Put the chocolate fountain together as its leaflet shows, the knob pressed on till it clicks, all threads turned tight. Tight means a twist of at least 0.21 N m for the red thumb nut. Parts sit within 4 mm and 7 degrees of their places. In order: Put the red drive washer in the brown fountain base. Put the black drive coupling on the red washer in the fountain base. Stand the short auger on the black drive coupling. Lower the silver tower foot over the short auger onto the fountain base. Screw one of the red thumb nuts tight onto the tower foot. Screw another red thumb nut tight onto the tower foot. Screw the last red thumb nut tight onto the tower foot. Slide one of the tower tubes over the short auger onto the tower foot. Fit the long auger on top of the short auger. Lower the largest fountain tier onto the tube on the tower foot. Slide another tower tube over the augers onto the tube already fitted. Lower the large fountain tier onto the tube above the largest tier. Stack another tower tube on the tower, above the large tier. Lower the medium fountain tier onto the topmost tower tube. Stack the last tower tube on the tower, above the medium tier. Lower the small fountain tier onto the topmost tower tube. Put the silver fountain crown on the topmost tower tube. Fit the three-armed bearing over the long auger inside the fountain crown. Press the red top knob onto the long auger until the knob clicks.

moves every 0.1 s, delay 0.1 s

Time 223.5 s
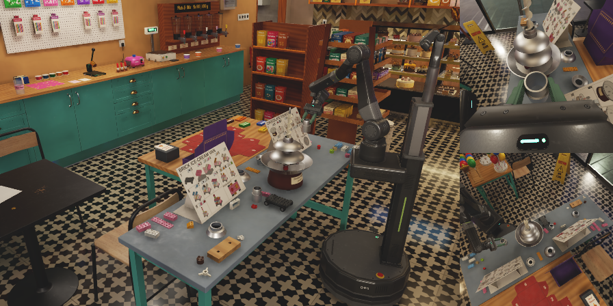C524 R615694806451558435420500560046e678591794

R484445478
R484446476
R483447474
R481449473
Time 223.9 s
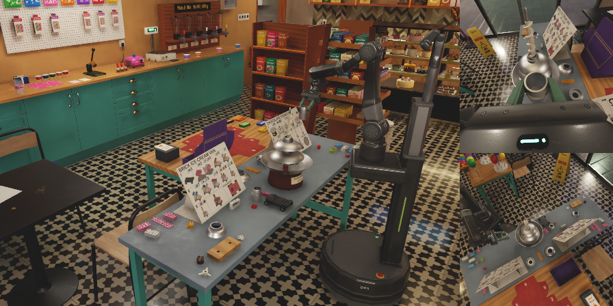C524 R607667794451558435420500560046e692584775

R479451471
R478453469
R477455465
R475459462
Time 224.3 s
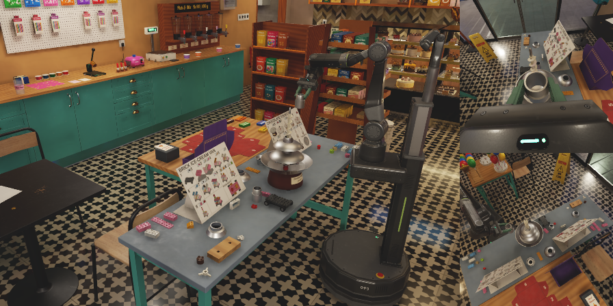C524 R598649783451558435420500560046e697582768

R474466458500500500500
R473474456
R476486457
R480497462
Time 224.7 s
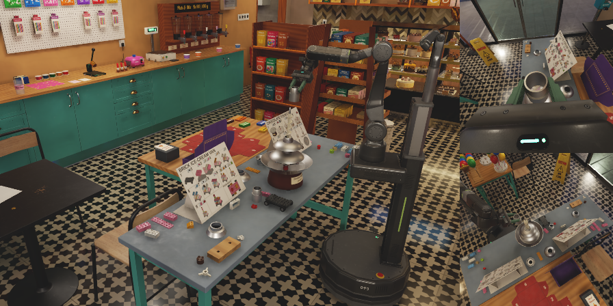C524 R585635762451558435420500560046e699582765

R487502473
R493504485
R498503494
hold
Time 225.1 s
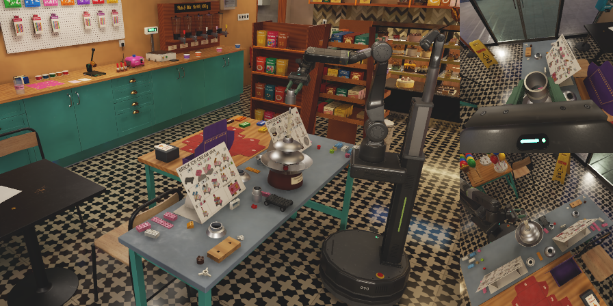C524 R581636753451558435420500560046e697582764

R501500501
hold
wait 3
R501500501
hold
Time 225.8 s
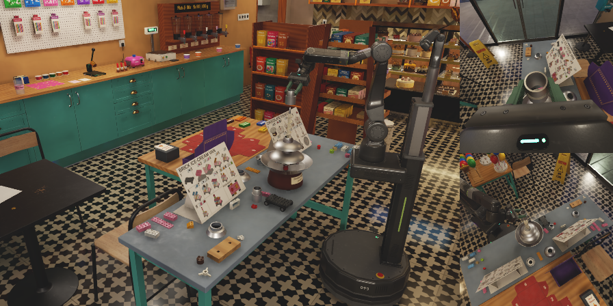C524 R581637754451558435420500560046e697582764

hold
hold
R501506500
R502514501500500501500
R501521501
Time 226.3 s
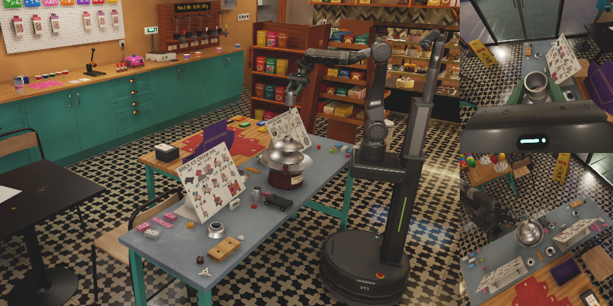C524 R581639754451558435420500560046e697582764

R501526500
R501529499
R501529500
R501531500
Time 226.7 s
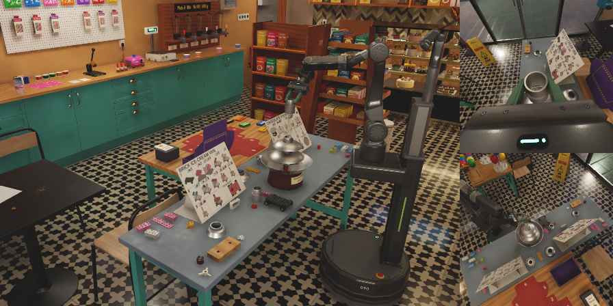C524 R581652754450557435420500560046e693583765

R501534500
R501539500
R501542501
R501541501
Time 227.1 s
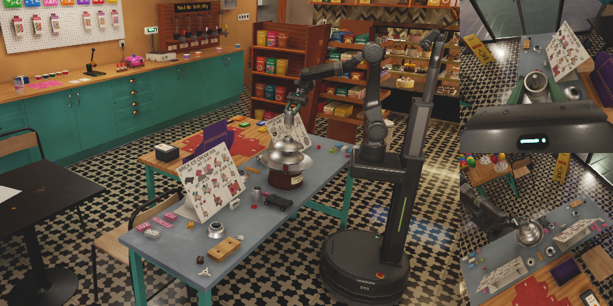C524 R581670754450557435420499560046e685584767

R501535500
R501526500
R502518500
R502514500
